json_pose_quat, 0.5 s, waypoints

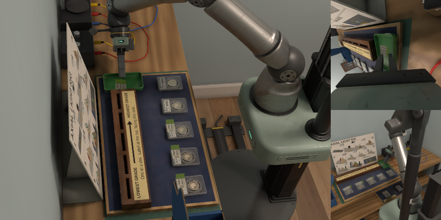R 541 -121 868, 0 67 -74, 0 -74 -67, 14. Camera 642 1015 2043, -15 -63 -76, -99 14 7
{"arm": {"position": [0.541, -0.121, 0.868], "rotation": [0.359, -0.933, 0.002, 0.001], "gripper": 0.014}}

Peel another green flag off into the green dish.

{"arm": {"position": [0.512, -0.084, 0.899], "rotation": [0.358, -0.934, 0.000, 0.001]}}
